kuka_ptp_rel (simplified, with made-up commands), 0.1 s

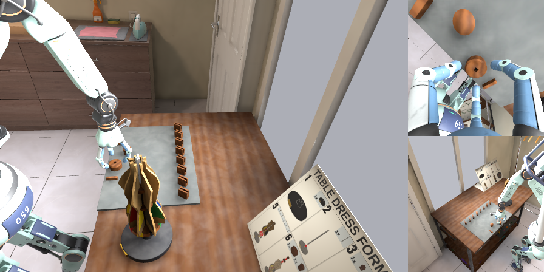R joints -32 24 129 -13 21 106, 290 203 51, 0 0 -100, 47 -88 0, 61, tips 0 -39 146, 34 19 147, -33 20 147. Torso joints 250. Base. Camera 554 -508 717, 8 79 -61, 100 -4 7

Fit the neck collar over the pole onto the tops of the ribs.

PTP_REL {A1 0.07, A2 1.12, A3 -0.04, A4 -0.80, A5 -1.05, A6 0.78}
GRIP(61.8)
